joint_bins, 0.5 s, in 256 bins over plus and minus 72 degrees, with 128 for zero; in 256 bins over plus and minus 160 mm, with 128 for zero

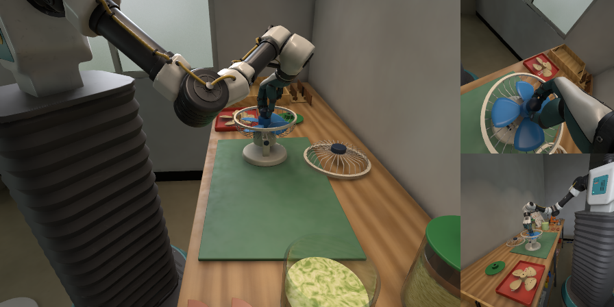R joints 17 43 94 77 -89 -48, 444 -360 176, -8 7 -99, 53 85 1, 22, tips 16 29 124, 24 67 126, 5 64 125, -10 43 56, -22 42 50. Torso joints 433. Base. Camera -258 -802 490, 66 57 -49, 63 -77 -5

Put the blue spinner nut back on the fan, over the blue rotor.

96 130 162 69 164 231 18 128 128 128 128 128 128 128 128 128 128 128 128 128 128 128 128 128 128 128
